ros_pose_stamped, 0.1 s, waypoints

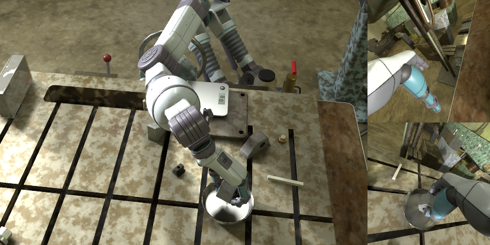R 809 -746 82, 0 -1 -100, 94 33 0, 28, tips 22 36 151, 30 80 153, 7 88 155. L 833 -21 276, 0 0 -100, -100 0 0, 119, tips 22 14 152, 30 -130 154, 6 -130 154. Camera 1250 -1250 1076, -53 42 -73, 62 79 0
right_pose: {position: {x: 0.8093, y: -0.7463, z: 0.0823}, orientation: {x: 0.577, y: 0.817, z: -0.002, w: 0.004}}
right_gripper: {position: 0.0278}
right_thumb: {thumb_x: 0.0220, thumb_y: 0.0361, thumb_z: 0.1513}
right_index: {index_x: 0.0301, index_y: 0.0801, index_z: 0.1533}
right_middle: {middle_x: 0.0068, middle_y: 0.0883, middle_z: 0.1545}
left_pose: {position: {x: 0.8327, y: -0.0211, z: 0.2762}, orientation: {x: 0.708, y: -0.707, z: 0.000, w: 0.000}}
left_gripper: {position: 0.1190}
left_thumb: {thumb_x: 0.0215, thumb_y: 0.0135, thumb_z: 0.1519}
left_index: {index_x: 0.0299, index_y: -0.1296, index_z: 0.1536}
left_middle: {middle_x: 0.0058, middle_y: -0.1302, middle_z: 0.1545}

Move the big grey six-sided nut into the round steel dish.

right_pose: {position: {x: 0.8103, y: -0.7450, z: 0.0773}, orientation: {x: 0.576, y: 0.817, z: -0.002, w: 0.004}}
right_gripper: {position: 0.0137}
right_thumb: {thumb_x: 0.0233, thumb_y: 0.0641, thumb_z: 0.1423}
right_index: {index_x: 0.0297, index_y: 0.0613, index_z: 0.1471}
right_middle: {middle_x: 0.0059, middle_y: 0.0721, middle_z: 0.1493}
left_pose: {position: {x: 0.8320, y: -0.0202, z: 0.2764}, orientation: {x: 0.708, y: -0.707, z: 0.000, w: 0.000}}
